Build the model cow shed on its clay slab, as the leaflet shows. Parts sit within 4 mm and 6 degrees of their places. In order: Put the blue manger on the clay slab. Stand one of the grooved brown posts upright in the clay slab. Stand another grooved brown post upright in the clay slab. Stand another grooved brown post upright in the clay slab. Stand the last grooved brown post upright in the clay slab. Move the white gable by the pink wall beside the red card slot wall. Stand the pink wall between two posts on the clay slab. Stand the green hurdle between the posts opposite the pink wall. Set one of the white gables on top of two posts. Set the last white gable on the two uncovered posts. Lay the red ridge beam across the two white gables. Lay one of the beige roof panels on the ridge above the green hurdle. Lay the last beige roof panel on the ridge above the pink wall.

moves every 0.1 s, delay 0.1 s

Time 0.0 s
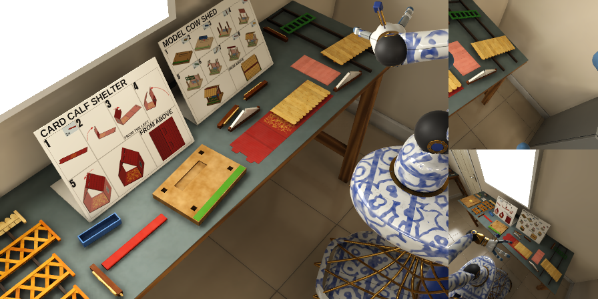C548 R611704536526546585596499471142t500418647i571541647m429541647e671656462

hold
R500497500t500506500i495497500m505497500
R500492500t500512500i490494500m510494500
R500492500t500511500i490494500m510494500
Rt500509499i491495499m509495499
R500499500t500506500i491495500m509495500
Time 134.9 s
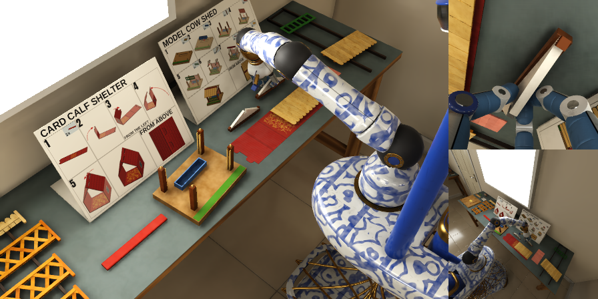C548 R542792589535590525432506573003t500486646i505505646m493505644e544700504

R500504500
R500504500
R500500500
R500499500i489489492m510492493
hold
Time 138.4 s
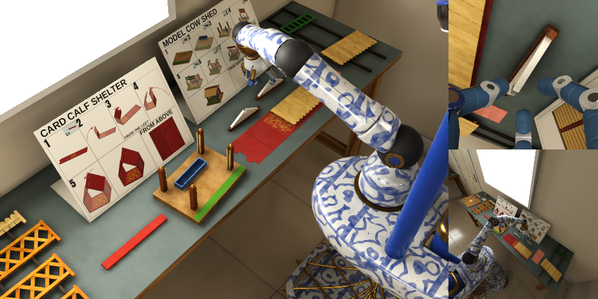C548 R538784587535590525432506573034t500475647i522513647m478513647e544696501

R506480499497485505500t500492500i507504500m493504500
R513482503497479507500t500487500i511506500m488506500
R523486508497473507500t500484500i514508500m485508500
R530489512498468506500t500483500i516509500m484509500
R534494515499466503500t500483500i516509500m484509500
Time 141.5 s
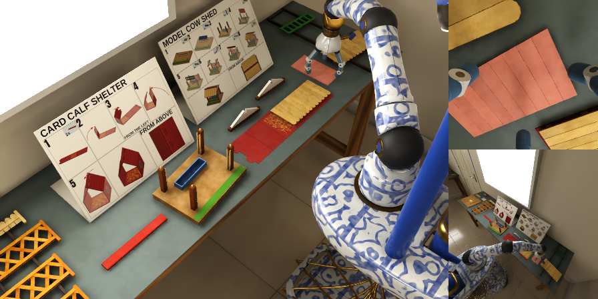C548 R592794611500600500480500402099t500443647i549529647m450529647e603697538

R501505499
R500505500
R500504500
R500504500
R500504500
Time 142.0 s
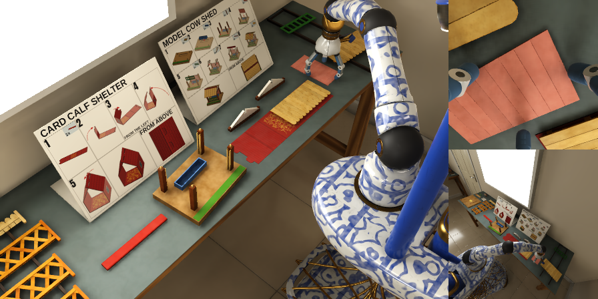C548 R592797611500600499479499402099t500443647i549529647m450529647e603698538

R500503500
R500504500
R500504500
R500505500
R500500500
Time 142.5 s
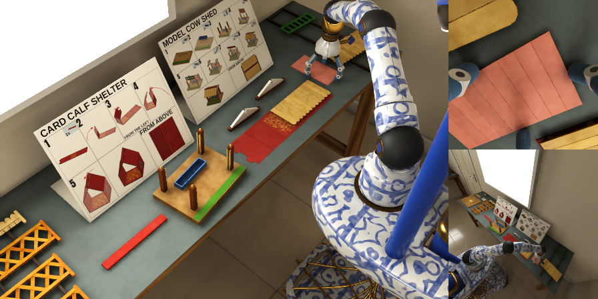C548 R592798611500600499479499402099t500443647i549529647m450529647e603699539

Ri500499500
hold
hold
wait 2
Rt500505499i495497500m503498499
Rt500510499i491494500m508495499
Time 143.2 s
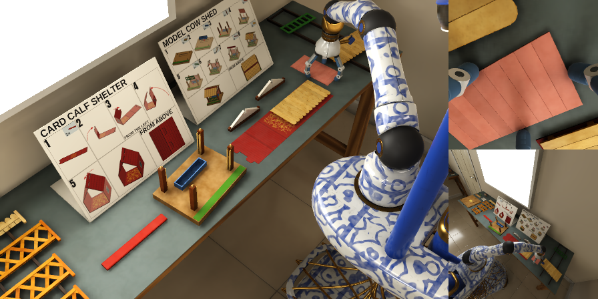C548 R592798611500600499479499402099t500443647i550529646m450529647e603699539

Rt500510500i491495500m509494500
Rt500501500i496498500m503498500
R500500500
R500500500500501500500
hold
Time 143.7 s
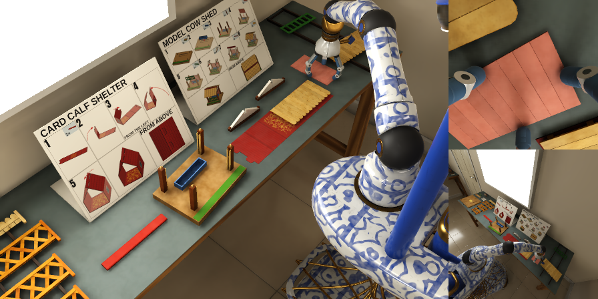C548 R592798611500600499479499402085t500449646i543525646m455526647e603699539

R500500500500500500500
hold
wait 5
R503500497
R509500489500502500500
R515501483500504500500t500504500i496498500m505497500
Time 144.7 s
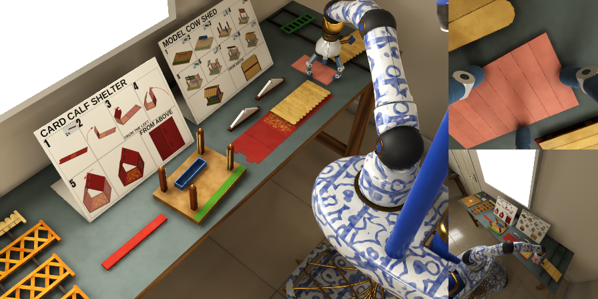C548 R593798610501600499479499402085t500449646i542524646m456526646e603699539

R518501480500505500500
R519500480500506500500t500504500
R520501479499509500500
R520501480499511500500t500504500i497498500m504498500
R520501481499514500500
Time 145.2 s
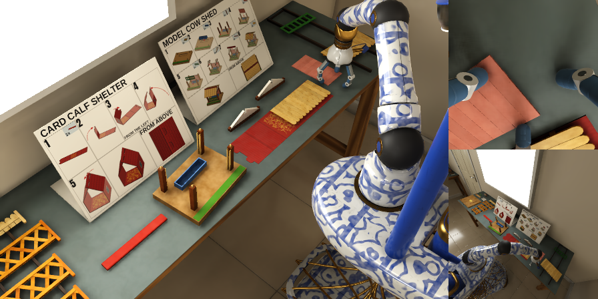C548 R602798599500600500467500406077t500452646i539522646m459524646e608689534

R519500483499516500500
R516500485499518500500
R513501487499519500500i501500500
R510500489499519500500t500499500i504502500m498501500
R509500491500519500500m498501500
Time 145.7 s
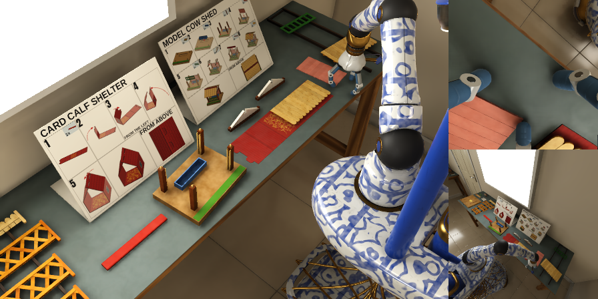C548 R611798591500600499440500420071t500456646i536521646m462522647e610683530

R508500492500518500500i504503500
R507501492500518500500i504503500
R507501493500519500500i501501500
R506501494499519500500
R506501496499519500500
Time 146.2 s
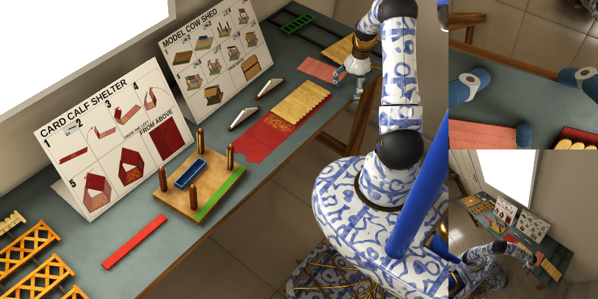C548 R615798587500600499416500445077t500455646i541524646m460524646e610680528

R505501497500518500500
R505501498500518500500m501498500
R505500499500518500500m501497500
R504500500499519499500
R503501501499519499500
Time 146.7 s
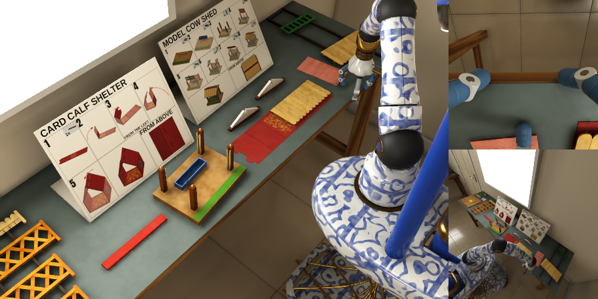C548 R617798586500600499403500476076t500455646i541524646m460523646e608679527

R502501502500519500500m500498501
R501501502500519500500
R499501502500519500500
R497501502500517500500i496502500
R496501502500514500500i495502500
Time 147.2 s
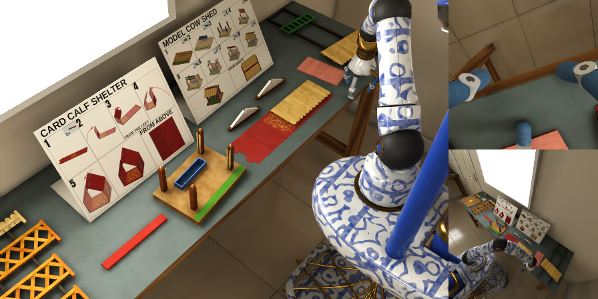C548 R618798586501600499400501510077t500455646i546518646m462523647e606680528

R495501503499510500500i493505501
Ri491509501m498499500
Ri490512501m497499500
Ri489514500
Ri488515500m496499500
R500500501500500500500i487517500
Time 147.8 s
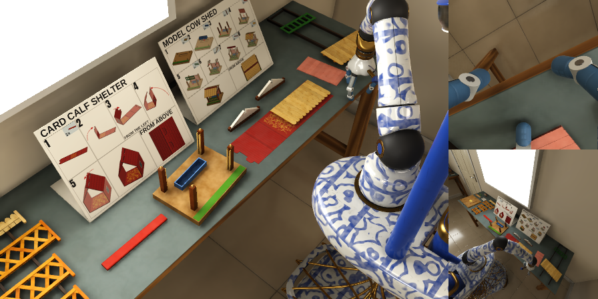C548 R618798586501600499402501520076t500455646i547512646m461523646e604681528

Ri486518500m497499501
R498500502i486517500m498499501
Ri486517499
Rt500499501i486518499m498500501
Rt500494500i491522498m494502500
Rt500494500i491523498m494503500
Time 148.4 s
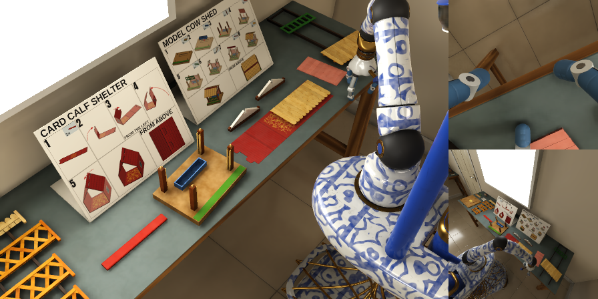C548 R619798586501600499402502519078t500454647i545516647m458523647e604680528

Ri491524498m493503500
Ri491525498
Ri491525498m494502500
Ri491526498
Ri491527497
Ri491528497
Ri491529497
Ri491530497m498501501
Ri491531497
R492495504500503501500t500494500i497535496m494504500
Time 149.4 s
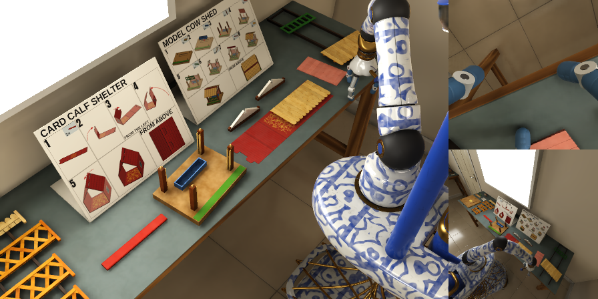C548 R619798586502600499402502518087t500448646i546519646m453526647e604680528

R491487504i498536496m493504500
R493480503500503501500i501521497m496502500
R499479501i505490502m501500500
R501485500i504483503
R500493500i503485502m502499500
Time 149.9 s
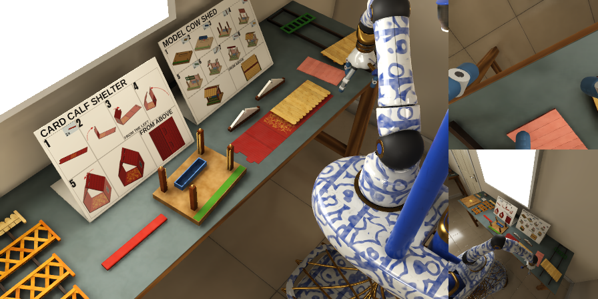C548 R617791587501600499402501521104t500443646i546544645m448530647e603677525

Ri502490501
Ri502493500
hold
R499495501502501501500i501498500
R498486502504504501500i499499500
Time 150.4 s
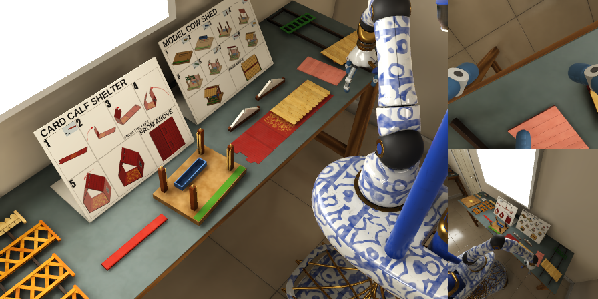C548 R617790587501600499402501521099t500442646i549529646m450529647e604676524

R494480504507509502500t500505500i494496500m505497500
R488478508511514503500t500511500i489494500m510494500
R480480516514519505500t500511500i489494500m510494500
R473483523515524507500i489494500m510494500
R467489528513527510500t500507500i491495500m510494500
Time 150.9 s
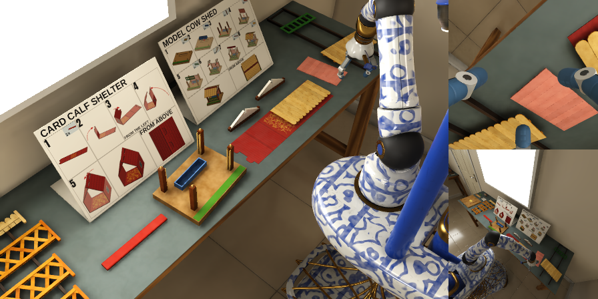C548 R611780593497598518410490543077t500453647i539523646m459523647e602670518

R463492531511528512500t500509500i496497500m505498500
R461496533508529514500t500505500i497498500m505498500
R461499534504530515500t500504500
R461502536499529516500i495497500m505497499
R461504536495528517500t500502500i499500500m501499500
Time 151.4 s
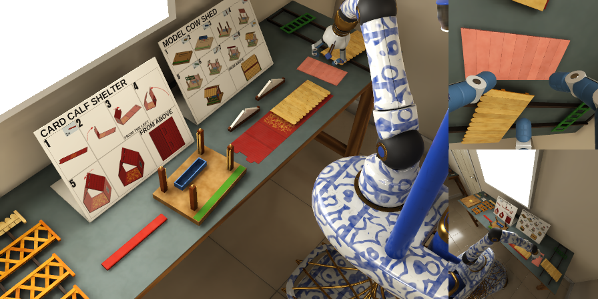C548 R591777611491594534449466579060t500461647i532519646m467519647e593673519

R462507535492526517500
R464511533489525517500i502501500
R472516528488521516500
R480521521489517515500
R487522513491512512500
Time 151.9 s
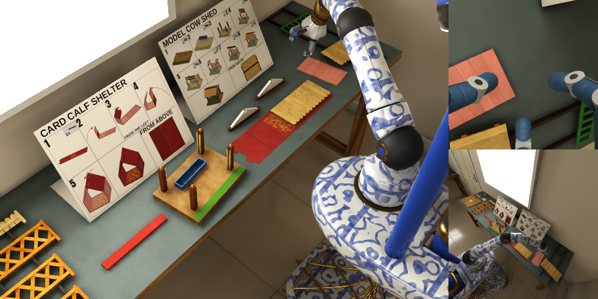C548 R573783627479595524497475597058t500463647i532519646m468518647e587694533

R494521507494508508500
R499514503497505504500
R500506501499502502500
hold
hold
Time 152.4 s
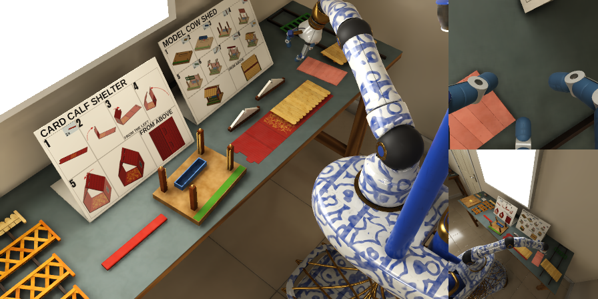C548 R570790630472594520511483598058t500463647i532519646m468518647e590707539

hold
R500501500
R500504500
R501506501
R501506501
R501505501500500499500
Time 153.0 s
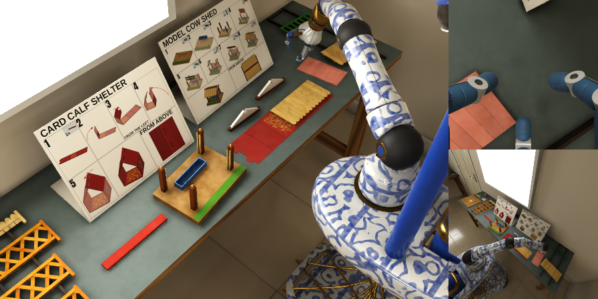C548 R570792630472594520511483598058t500463647i532519646m468518647e590707540

R500506500
R500506500
R500506500499500500500
R500505501
R500505501
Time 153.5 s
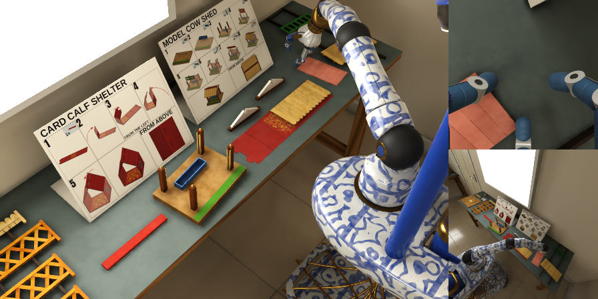C548 R570795630472594519510483598058t500463647i532519646m468518647e590710541

R500505500
R500504500
R500504500
R500500500
hold
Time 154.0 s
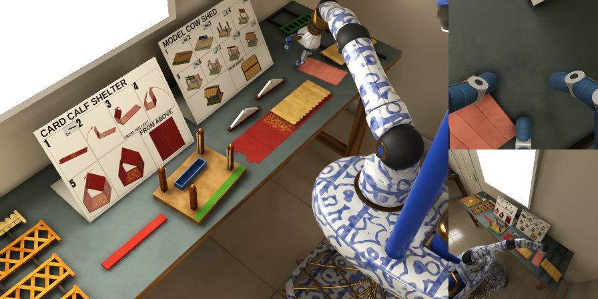C548 R570797630472594519510484598058t500463646i532519646m468519647e590712541

hold
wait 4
R503500496501499499500
R507501489501496499500
R510502483500493499500
R512504482500492500500t500498501
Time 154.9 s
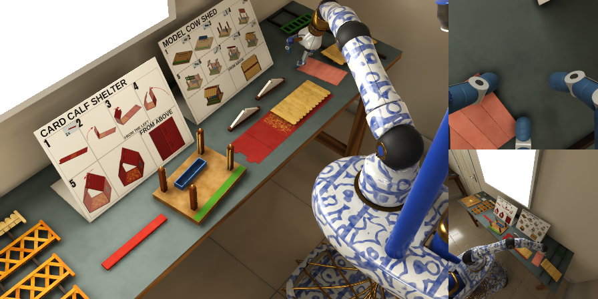C548 R571797628473594519508483598057t500464646i532519646m468518647e590708540

R511505482500491500500
R512505481499491499500
R512506481499491499500t500493502
R513506481499491499500t500491502
R515507482499491500500t500489502m497498500
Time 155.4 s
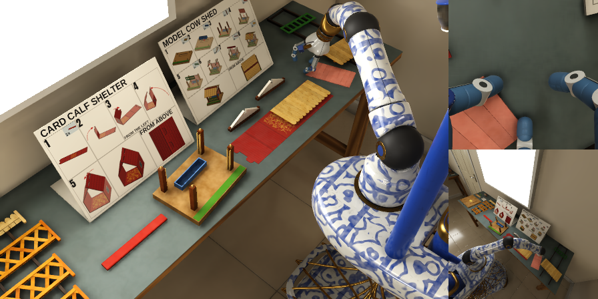C548 R577797619470594515493483598054t500469645i532519646m470520647e593700538

R515507482499491500500t500488503
R516507482500491499500t500486503m496497500
R516508482500490499500t500485503
R517508484499491500500t500484503m495497500
R517508485499492500500t500482504m496497501
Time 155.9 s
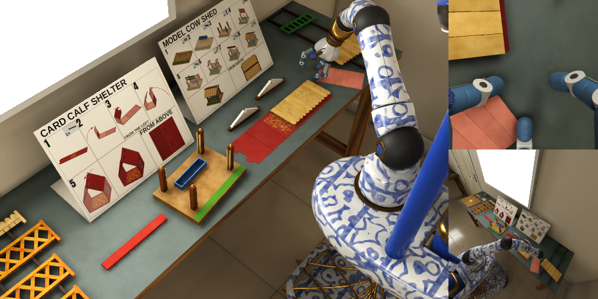C548 R584797610468594510477482596053t500470645i532519646m469519646e598693536

R512508488499494499500t500482504m495497501
R507508493t500480504
Rt500479503
Rt500478503m495497501
Rt500478503
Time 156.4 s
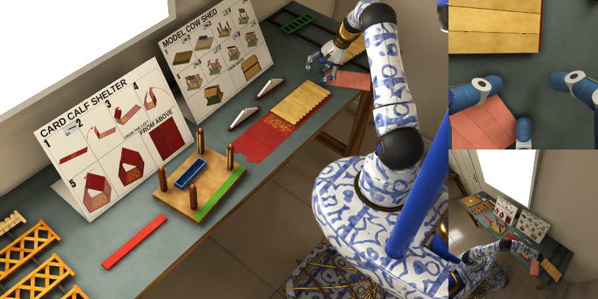C548 R588797606468595506469483594054t500468645i532519646m469519646e601691535

Rt500478503
R500500501
R502501499t500478503
R503504497501499501500m499501501
R507506494501497501500t500489501m503502500
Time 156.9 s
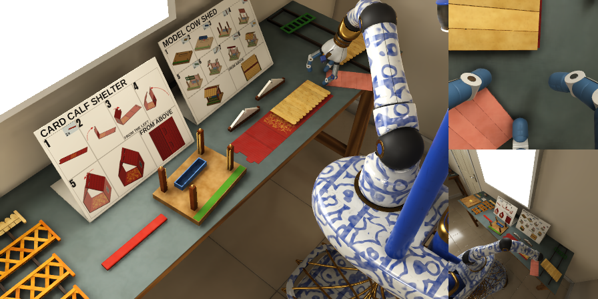C548 R589796606468595506469484594064t500455647i532519646m465516647e601691535

R511506494500496500500t500493500
R514507494500495500500t500502500m503501499
R515506493501495500500t500504499
R515505493501494500500t500504500
R514504493501494500500i497498499m503498499
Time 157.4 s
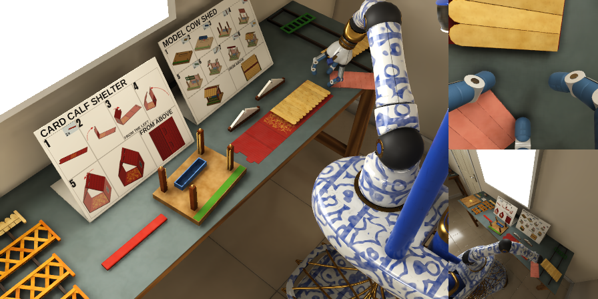C548 R593797602467595503463484592059t500462646i532519646m468518646e604690534

R513503493501495500500t500499501i496497500m503497500
R513503493501495500500t500498501i496498500
R509503495500496500500t500496502i502501501m497501501
R504503498t500494502m495502501
Rt500493502i503502500m494502501
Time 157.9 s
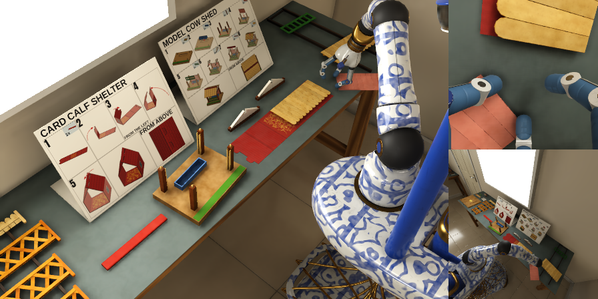C548 R599797599467594501455484588050t500468645i529517646m472517646e608689534

Rt500492502m494502501
Rt500491503m495501501
Rt500490503m495501501
R501498500t500489503m495501501
R500489499501501499500t500493502m497500500
R501481498504504496500t500504500i496498500m504498500
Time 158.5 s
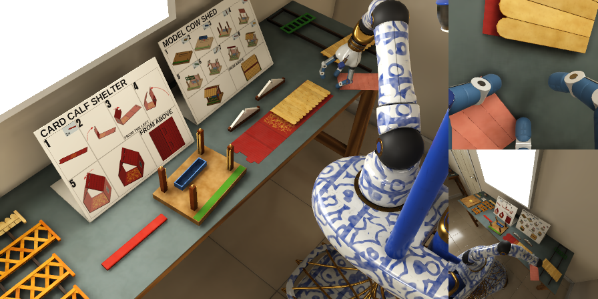C548 R600796599467594500455484588058t500464647i532519646m467519647e608689534

R504477495508507492500m509496500
R512480489512512489500t500508499i496498500m505498500
R521484482516516488500t500506499i496497500m505497499
R528490478519517490500i496497500m504498499
R529497478519516492500i498499499
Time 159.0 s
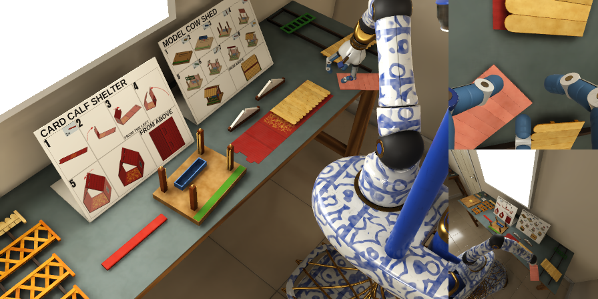C548 R605787595483596521467474591047t500470647i527516646m472516647e603673521

R530503479518515494500i499500500m501500500
R527506481515512496500t500502500i498499500m502499500
R524506485512509498500t500503499i497498499m503498499
R520504490511507500500t500501500i500499500m500499500
R517502493511506501500t500499501i500500501e551511492
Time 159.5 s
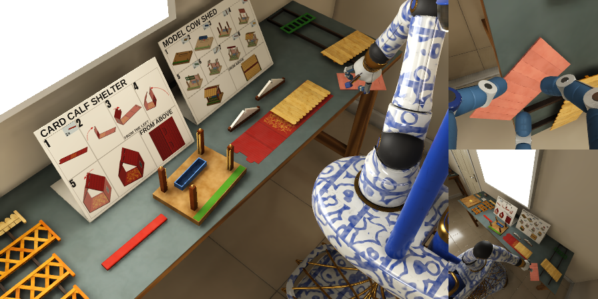C548 R620788585501586552485449585037t500474646i523514646m477514646e632666509

R516503493512506501500t500498501e540512494
R518509495514506503500t500499500
R521517498516506505500
R519518503516505506500
R510516507513503505500
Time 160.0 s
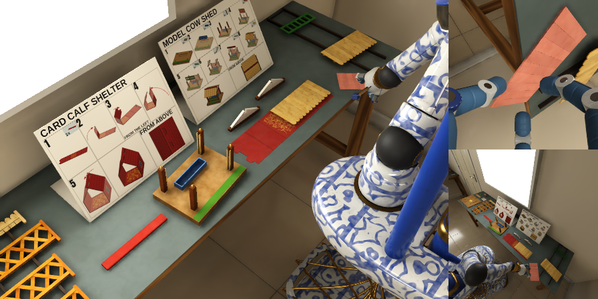C548 R628792583504573568496432573040t500472647i524514647m476513646e651676507

R504511507508501503500
R501506503
R500502500
hold
hold
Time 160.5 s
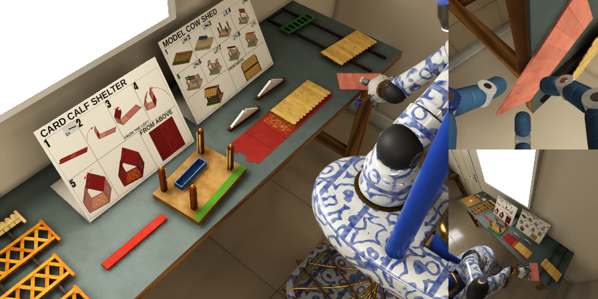C548 R631796585502564577501423564040t500472647i524514647m476513646e663687509

hold
R500507504500499501500
R500512509499498502500
R500511514
R499506516t500503500i497498499m502500500
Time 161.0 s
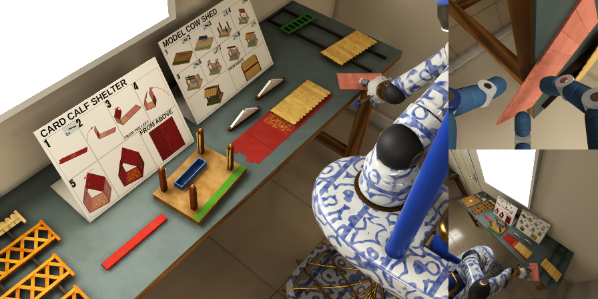C548 R631800588500565576501424565040t500472647i524514647m476513646e664690510

R499502517500499500500t500505500i495497499m504499500
R499500516i495497500
R500500510t500505500i496498500m503498500
Rt500505500i496498500m503498500e502502500
Rt500505500i496497500m503498500
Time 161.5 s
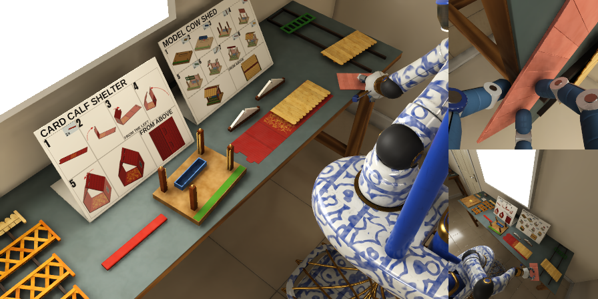C548 R630801595499565576501424565029t500478647i519512647m480512646e662692514

Rt500505500i496497500m503498500
Rt500505500i495496499m503498500
Rt500499500i495495499m504498500
Ri495495499m504497500
Ri495495499m504497500
Rm504497500
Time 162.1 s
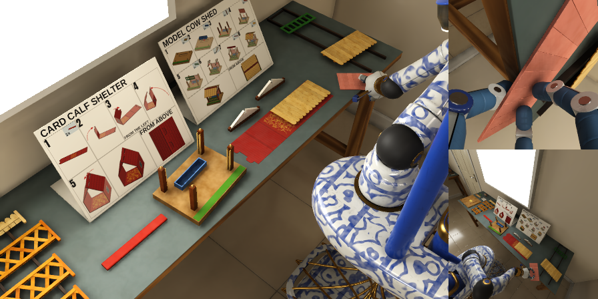C548 R630801595499564577501423564021t500481647i514511647m484510647e663693513

Ri495495500m504496500
Rm505496500
Ri495494499m505495499
Ri494493499m506494499
Ri494493499m506494499
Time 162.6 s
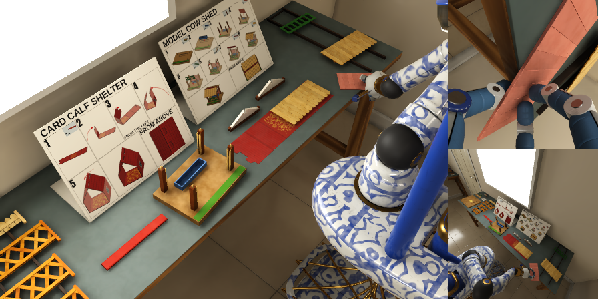C548 R630800595499564577501423564015t500480647i509509648m489509648e663693513

Ri495493498m506494498
Rt500503499i496493496m504495497
Rt500509496i490490492m509491493
Rt500513494i485487488m515488489
Rt500514494i483485487m516487488
Ri484486488
hold
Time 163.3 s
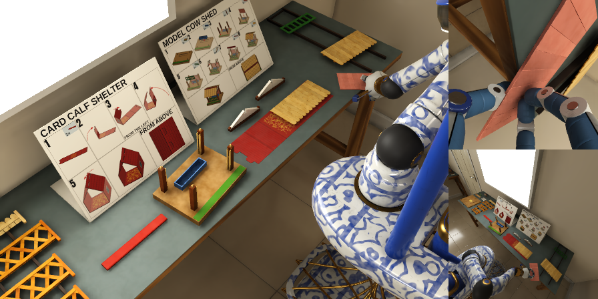C548 R630800595499564577501423564008t500483646i505507647m494507646e663693513

hold
R500491500
R500479500
R499469500t500510495
R498465499
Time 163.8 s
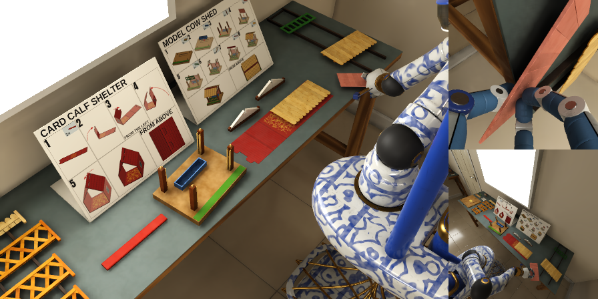C548 R631796595499564577501423564003t500485645i504504646m494504646e662689511

R494462497498499500500e482465480
R488461493498498501500
R475463485496494504500
R462468477494489505500
R454474472491487506500
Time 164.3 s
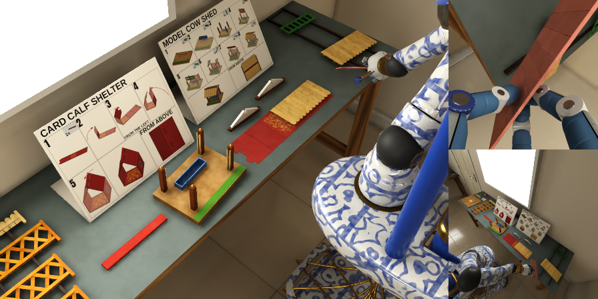C548 R625777591495566575500425567000t500487644i504502646m493502645e652671500

R451478470490486506500
R449482470490486505500
R449484469490486504500
R448485469489486504500
R448486469489486503500
